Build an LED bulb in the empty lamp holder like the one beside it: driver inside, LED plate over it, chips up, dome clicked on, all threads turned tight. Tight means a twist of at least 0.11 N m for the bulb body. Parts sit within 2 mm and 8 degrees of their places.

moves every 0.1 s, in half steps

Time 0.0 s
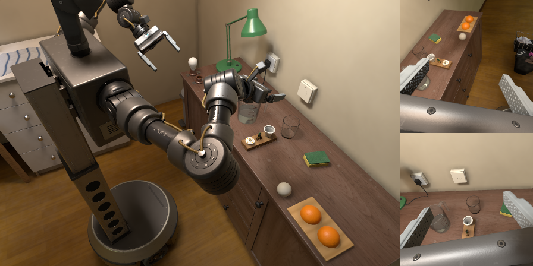C546 R560642438571542557563501422110e505616337 L470638480566552445425534442110e414588578

hold
B497500496
B488500486
B475501471
R491496490 B464501457
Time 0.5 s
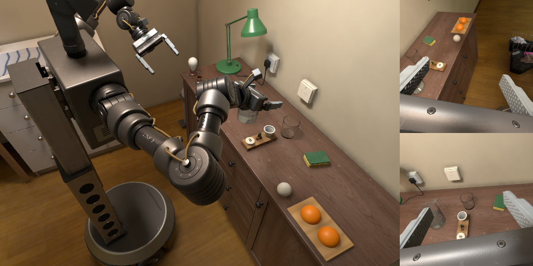C546 R554642425574543552558501418110e496616329 L467639473562552441422533447110e415588574

R489494485 B454502446
L491496490 B446503437
B440504430
R496498500 B438504428
B438504429
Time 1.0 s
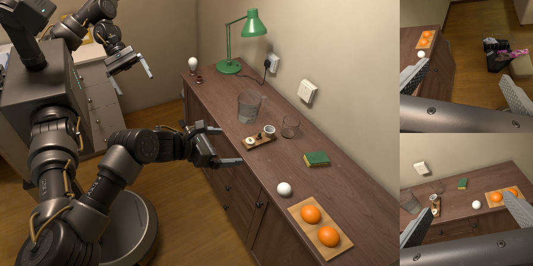C546 R515642367585542532535501407110e438617292 L442638436545552428411534468110e419588549

B441504432
B446503437
B452503445
R506500507 B462502456
B473501469
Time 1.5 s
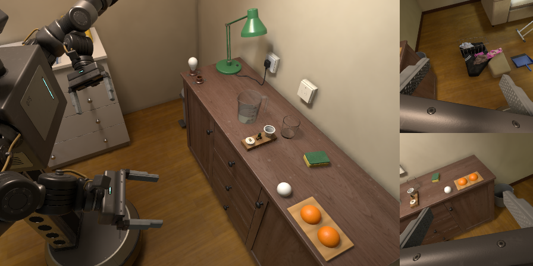C546 R472641330590542514515501401110e377618271 L415638412530552420407534488110e417588526

R509502506 L507502505 B485501484
R512504507 B497501494
B508501498
L509502504 B518501496
B528500492
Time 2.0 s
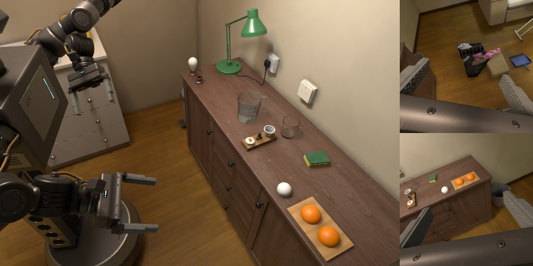C546 R474641329590542512513501401110e373616271 L418638412528552419407534489110e419588524

B538500489
B546500488
B552500489
B558500487
B563499487
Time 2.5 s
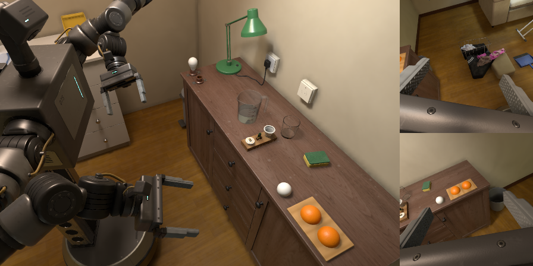C546 R498642326590542509510501400110e394616271 L445638411525552418406534493110e448588523

B566499486
B569499487
B569499487
B566499487
B564499488
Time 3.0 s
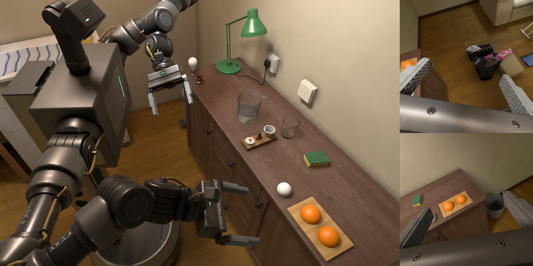C546 R527642321590542505505501400110e423616271 L479639408521552417406533497110e490588520

B558499490
B553499491
B547499492
B539500494
B530500496
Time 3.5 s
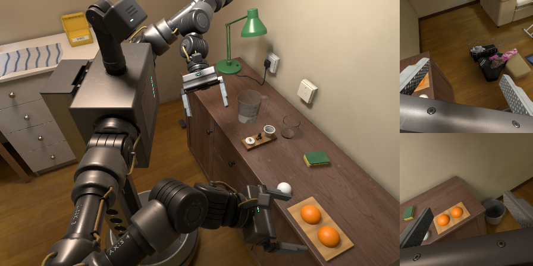C546 R553642316590543502502501400110e445616270 L508639405518552417406533500110e520588517

B520500497
B510500497
hold
hold
hold
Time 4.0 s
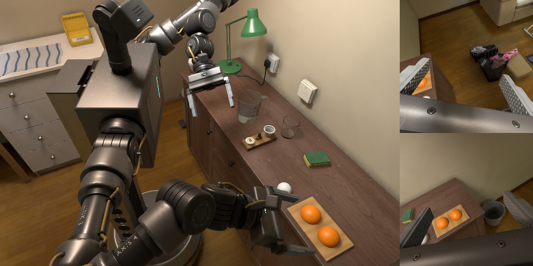C546 R555642315591542501501501400110e449616270 L510638404518552417406534501110e527588516

hold
hold
hold
hold
hold
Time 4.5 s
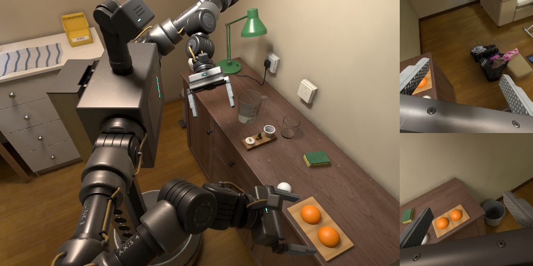C546 R555642315591542501501501400110e449616270 L510638405518552417406534501110e526588516

hold
hold
L504502501
L511510511502494505500
L522518521503488510493
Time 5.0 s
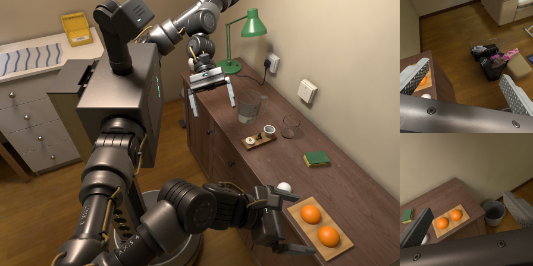C546 R555642315591542501501501400110e449616270 L512640406519553418405532499110e527588517

L536530534504480517500
L548540543505474519488
L556546548506468522500
L559548551506466524494
L559548551504466523500
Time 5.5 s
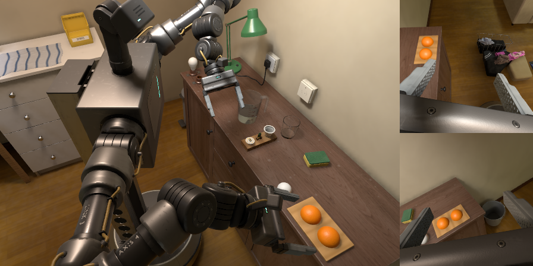C546 R555642315591542501501501400110e449616270 L523649416527560425404516479092e527593524

L559548553503464520495
L560548554503464519500e497518529
L560548554502464518495e496518526
L559548551501464520500
L557550551501462520497
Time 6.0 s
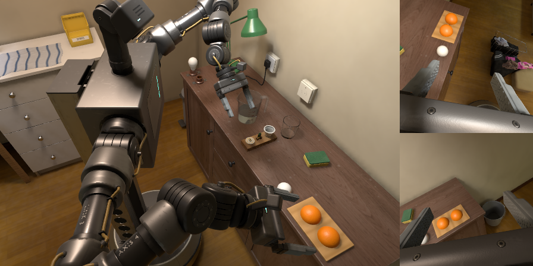C546 R555642315591542501501501400110e449616270 L538661429537567435413501451082e527600532

L557550551502464522500
L554552549502466522500
L551554550503468525500
L548554547503468525497
L546554546505468526500
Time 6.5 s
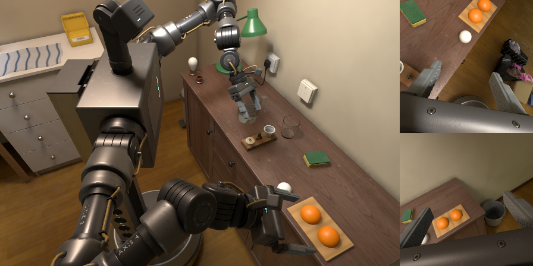C546 R555642316591542501501501400110e449616270 L552676442540577449435484425076e527608537

L543554543507470526500
L540554541508472529500
L538552541508472529500e507512492
L538552541511472528500e510508485
L538552541511470528500e514514482
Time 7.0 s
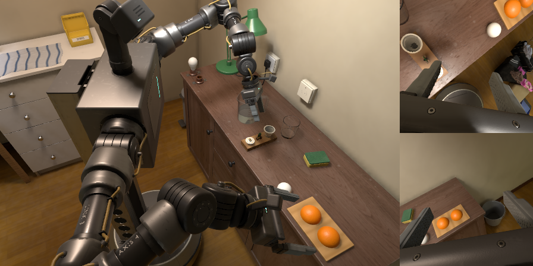C546 R555642316591542501501501400110e449616270 L563689453530589464461477411076e529612536

L536554540511470526500e516514476
L536552540511470526500
L538552541514470525500
L538552541515470523500
L536552540515470521500
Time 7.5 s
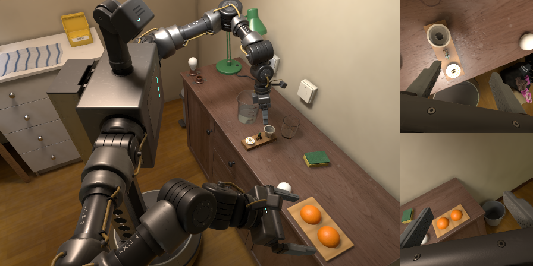C546 R555642315591542501501501400110e449616270 L572703463516597480490482402076e533616529

L536552540515468521500
L536548540516468519500
L533546537516472519500
L528540533516476515500
L524534527513478511500
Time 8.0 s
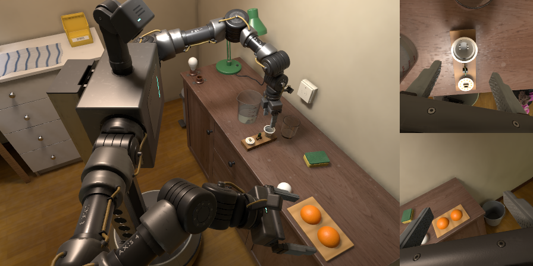C546 R555642315591542501501501400110e449616270 L580714472503600496517495402076e538623518

L518524520510482508500
L513518516507488505500
hold
L503504503502498501500
L500500500
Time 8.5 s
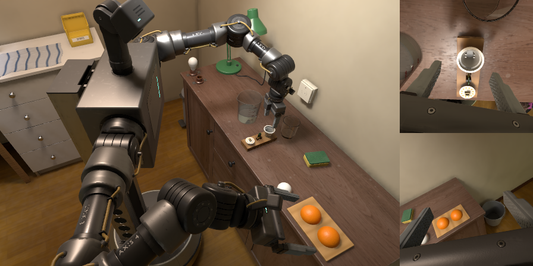C546 R555642315591542501501501400110e449616270 L582718475500600500524500403076e540626513

hold
hold
L501514496500500500497
L504530491501500498496
L504546491
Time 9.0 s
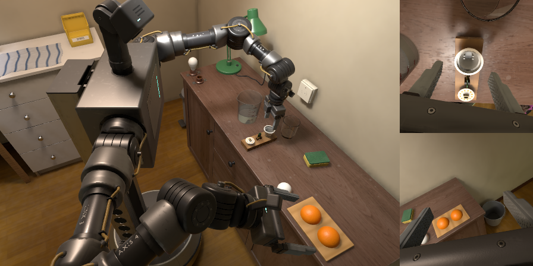C546 R555642315591542501501501400110e449616270 L583721474500600500524500403072e541628511

L505552493
L501550496
L501542498
L500532500
L500526500
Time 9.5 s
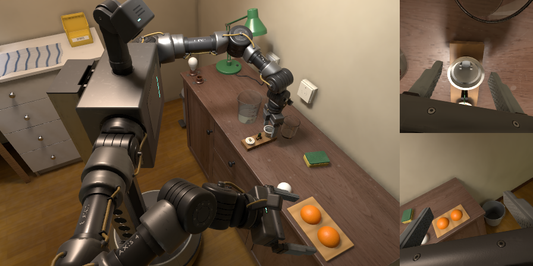C546 R555642315591542501501501400110e449616270 L583732473500600500524500403072e541635509

hold
hold
L500500500
L499500502500500500493
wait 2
L500500500500500500493
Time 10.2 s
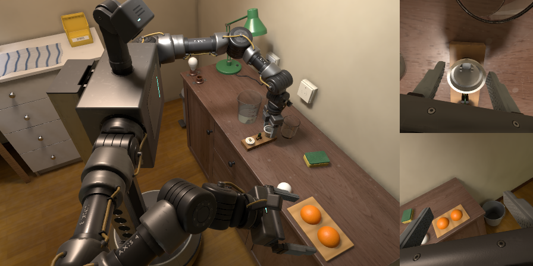C546 R555642315591542501501501400110e449616270 L583733473500600500524500403065e541637509

L500498500500500500493
L500498500500500500493
L500500500500500500493
L498500499500500500493
hold
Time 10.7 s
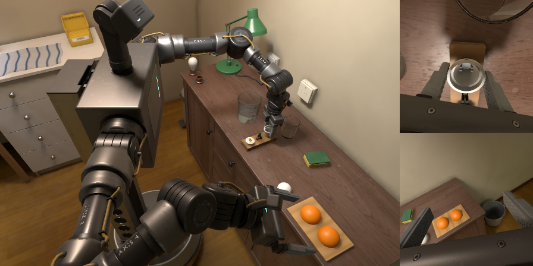C546 R555642315591542501501501400110e449616270 L583733473500600500524500403052e541636509

L500500500
L502496501500500500493
L500486500
L500474500
L499468502
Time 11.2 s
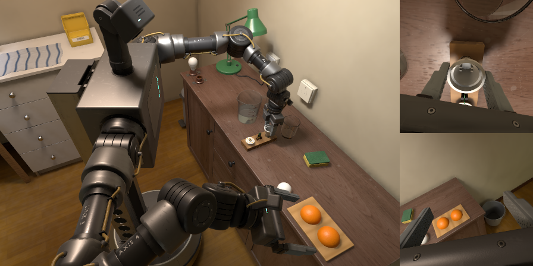C546 R555642315591542501501501400110e449616270 L583731473501600500524500403052e541635509

L499464502
L500456500
L500456500
L500460500
L498474499e498476499
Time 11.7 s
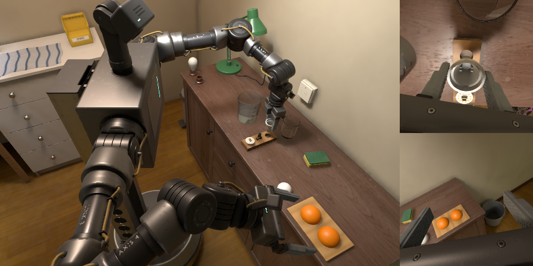C546 R555642315591542501501501400110e449616270 L583722473501600500524500403052e541628511

L498488499
hold
L500500500
hold
L500496500
L500478500
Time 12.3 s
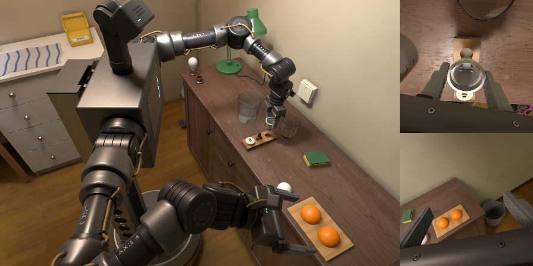C546 R555642315591542501501501400110e449616270 L583719473500600500524500403052e541626510

L500454500
L500426500
L499406502e487434506
L493396512499496497500e477416519
L483400528498490493500e470420544
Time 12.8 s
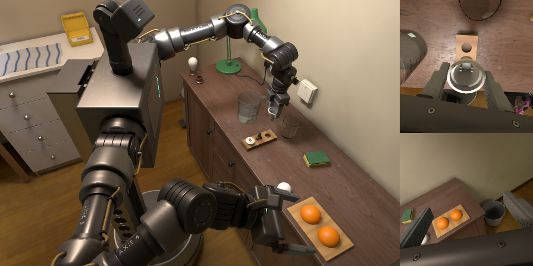C546 R555642315591542501501501400110e449616270 L583701473501600500525500403052e538613512

L469424552500480485500
L459452572497474480500
L452474582496470477500
L452480584494470476500
L452484582494470476500
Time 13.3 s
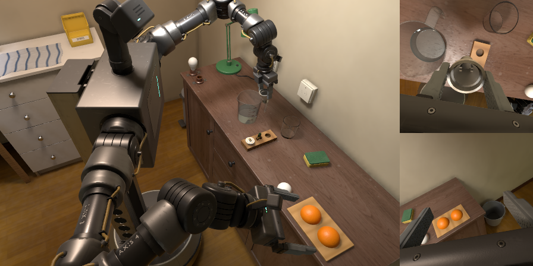C546 R555642316591542501501501400110e449616270 L574689488517599500542493410052e526605538

L452482578492472476500
L452482578492472476500
L451482580491472475500
L450484583488470476500
L450484583487472478500
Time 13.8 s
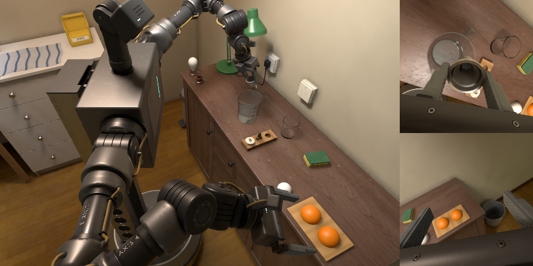C546 R555642315591542501501501400110e449616270 L561684510540592500561473426052e506609563

L446488588487470480500
L444494592485470483500
L441504595483470489500
L439512594483470495500
L435522595484470502500
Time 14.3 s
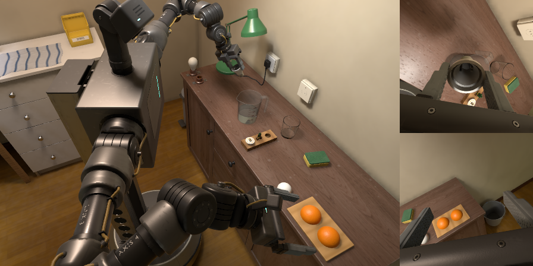C546 R555642316591542501501501400110e449616270 L546683533551586499574456449052e476622582

L435530593484470509500
L437540589485470516500
L438546585486470520500
L444546577489472523500
L449542570491476522500
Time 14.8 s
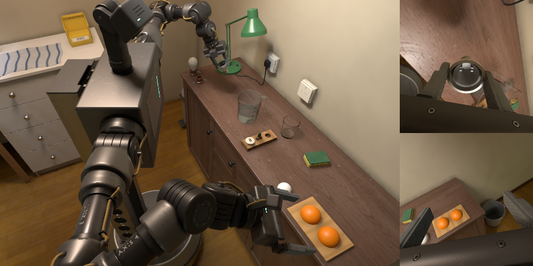C546 R555642316591542501501501400110e449616270 L530693555540592500589461475052e454636588

Re500500500 L449542568491476522500e461508502
L445546573493474523500e462500502
Re500502500 L439550577492472525500e466492499
L440550582494470526500e472490500
L440548580494470526500e480486501
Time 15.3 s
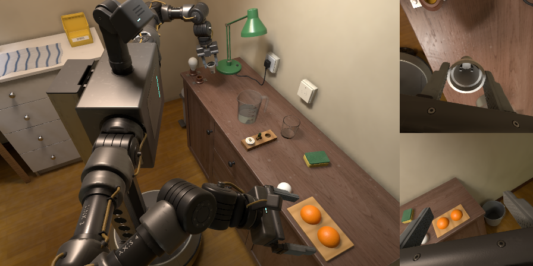C546 R555642315591542501501501400110e449617270 L516705574520598499598480499052e445637588

L444544577497472525500e489482500
Re500502500 L448540567498476521500e498480499
L456536558501478520500e504482500
L465528544500482515500e506486500
L476520534500488511500e506490500
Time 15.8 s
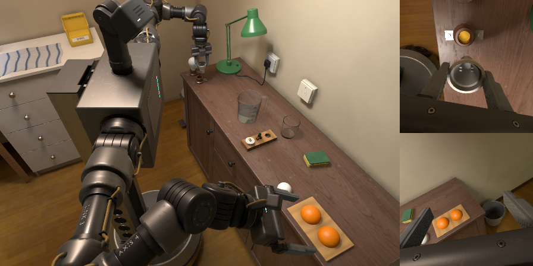C546 R555642315591542501501501400110e450617270 L504715590503600500598497520052e444632588

L483512521502492507500e504492500
L492506510
hold
hold
hold
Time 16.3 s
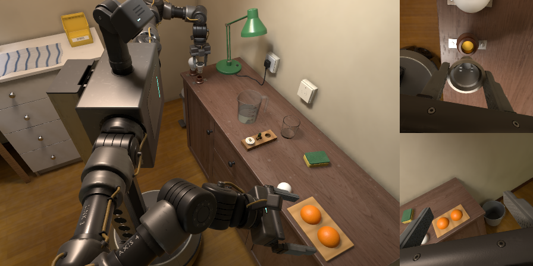C546 R555642315591542501501501400110e450617270 L502716593500600500597500524052e445631588

L498500499500456500500e501490498
L498500499500412500500e501478498
L500500500500388500500e505474498
L500498500500386500500
L500498500500386500500
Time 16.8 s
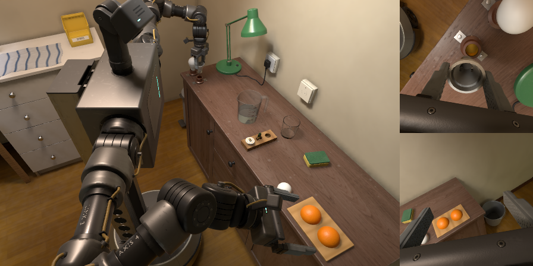C546 R555642315591542501501501400110e450617270 L502716593499600500553500585052e446628587

L500500500501386498500
L500500500500384500500
L500502500500394500500
L500516506500430500500
L497532514500470500500
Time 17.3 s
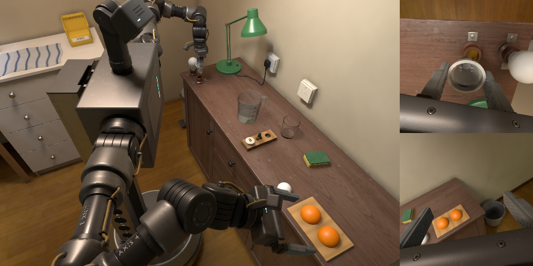C546 R555642315591542501501501400110e450617270 L502717593500600500478500597052e446628587

L495540517
L496540516
L498532510
L499524504
L499520502501500498500
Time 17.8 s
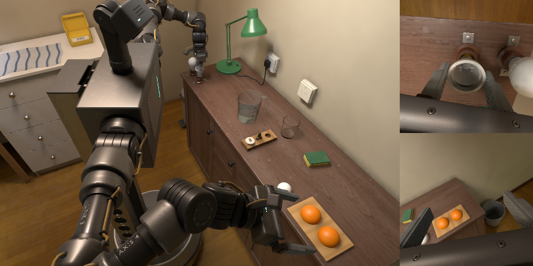C546 R555642316591542501501501400110e450617270 L501727596500600500475500597052e448630588

L498520499
L498516499
L498512499500508500500
L500508500500544500500
L501508498500586500500
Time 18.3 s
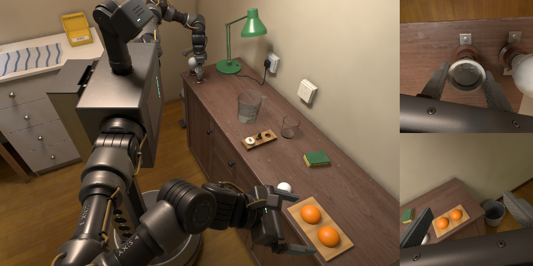C546 R555642315591542501501501400110e450617270 L501729596501600500493500600052e448630588

L501508498500610500500
L501508498500616500500
L501508498500618500500
L501508498500616500500
L501508498500616500500e502504501
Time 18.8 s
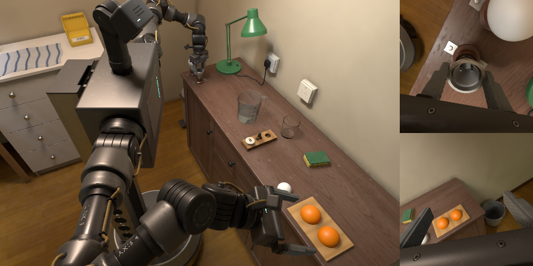C546 R555642315591542501501501400110e450617270 L501729596500600500579500561052e449630588

L501508498500616500500e495506502
L499508497500618500500
L499508497500618500500
L499506497500616500500
L499506497500618500500
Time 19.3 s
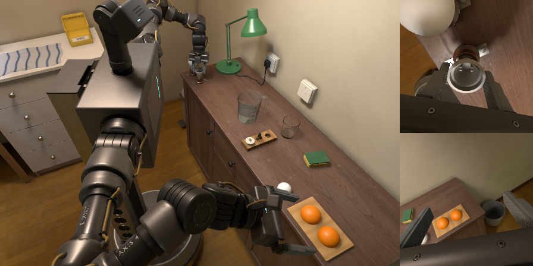C546 R555642315591542501501501400110e450617270 L501729596500600500594500466052e449630588

L499506497500616500500
L499506497498618499500
L499506497498618499500
L499506497498616499500
L499506497498616499500
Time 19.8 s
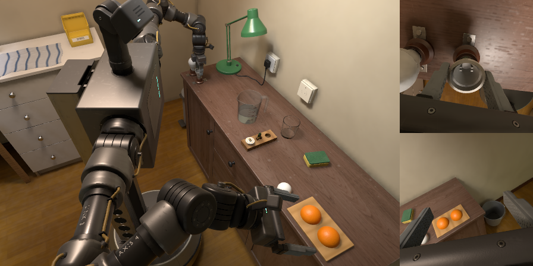C546 R555642315591542501501501400110e450617270 L501730596500600500532500405052e449629587

L499506497498618499500
L499506497498618499500
L499506497498618499500
L499506497498618499500
L498506499498618499500e500504500
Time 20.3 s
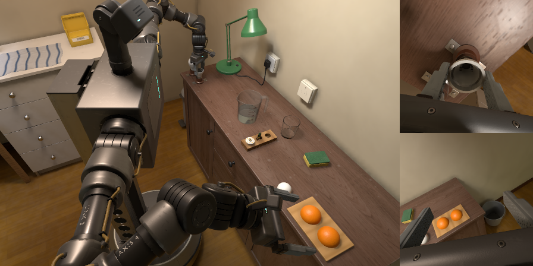C546 R555642315591542501501501400110e450617270 L501730596500600500430501429052e450628587

L498506499498616499500
L498506499500610500500
L498506499500574500500
hold
hold
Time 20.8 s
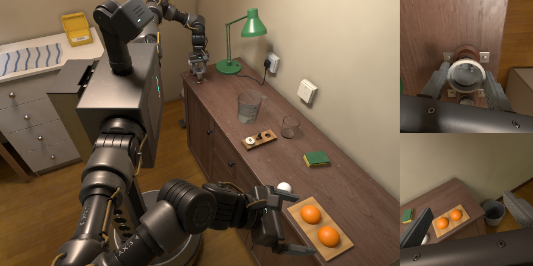C546 R555642315591542501501501400110e450617270 L501730596501600500402501482052e449628587

hold
L498506499499502502510
L498506499499502502509
hold
hold
L502500501500492500500
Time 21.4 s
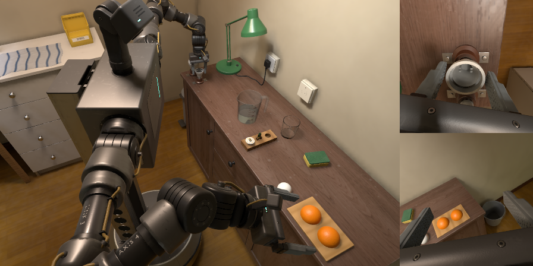C546 R555642316591542501501501400110e450617270 L501731596500600500402500482061e450629587

L501498498500456500500
L501498498500418500500
L500500500500394500500
L499500502500388500500
L500500500500388500500
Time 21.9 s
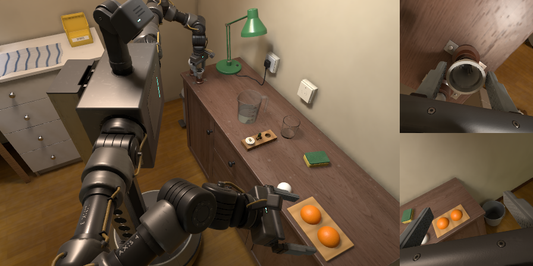C546 R555642315591542501501501400110e450617270 L501731596500600500433500426061e450629587

L500500500500388500500
L500500500500388500500
L500500500500388500500
L500500500500388500500
L500500500500388500500
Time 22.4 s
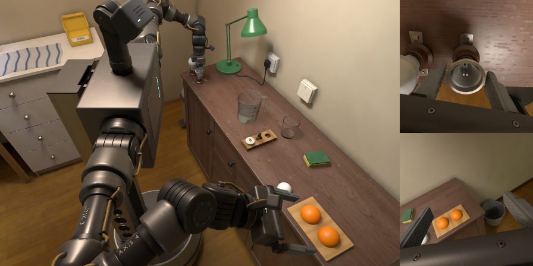C546 R555642315591542501501501400110e450617270 L501731596500600500532500405061e450629587

L500500500500388500500
L498498499500388500500e493508502
L498498499500388500500
L501500498500388500500
L500502500499388502500
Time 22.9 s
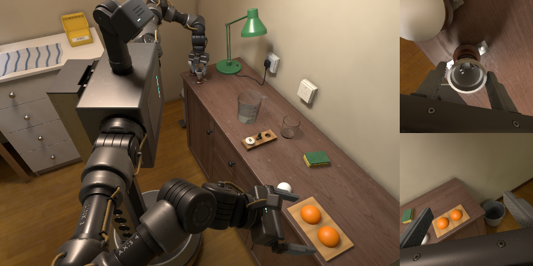C546 R555642315591542501501501400110e450617270 L501730596500600500596500473061e449630588

L502500501500388500500
L502498501500388500500
L500498500500388500500
L500500500500388500500
L498500499500388500500
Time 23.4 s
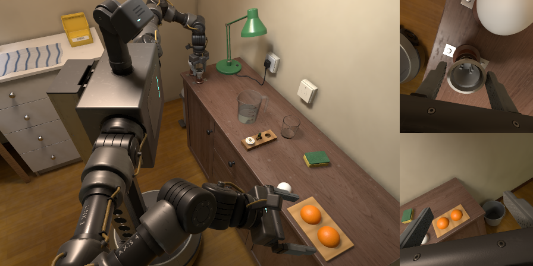C546 R555642315591542501501501400110e450617270 L501730596501600500582500557061e449630588

L500500500499390502500
L500500500499388502500
L500500500500388500500
L498500499500388500500
L498498499500388500500
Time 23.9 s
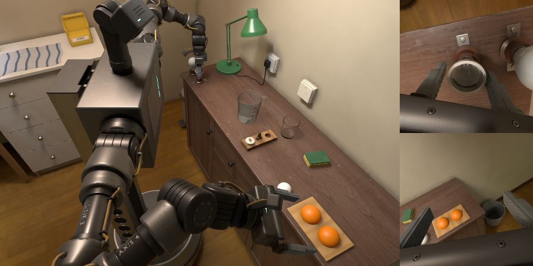C546 R555642316591542501501501400110e450617270 L501730596500600500490500599061e449631588

L500500500500390500500
L500500500500390500500
L500500500500388500500
L500500500500388500500
L500500500500394500500
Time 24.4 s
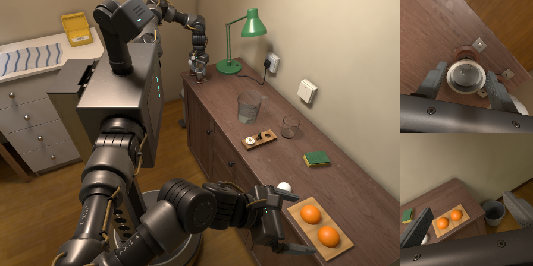C546 R555642316591542501501501400110e450617270 L501730596500600500418500557061e449631588

L500500500500432500500
L500498500500472500500
hold
L500500500500500500493
hold
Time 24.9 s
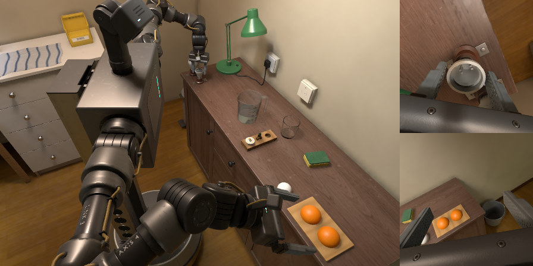C546 R555642315591542501501501400110e450617270 L501730596500600500404500529061e449631588

hold
L500500500500500500493
L500500500500500500493
hold
L500500500500508500500
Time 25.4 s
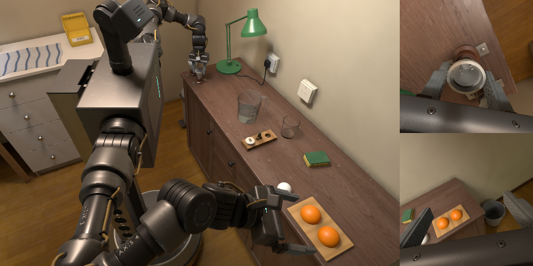C546 R555642315591542501501501400110e450617270 L501730596500600500405500530052e449631588

L500500500500542500493e497504501
L500500500500582500500
L500500500500606500500
L500500500500610500500
L500500500500612500500
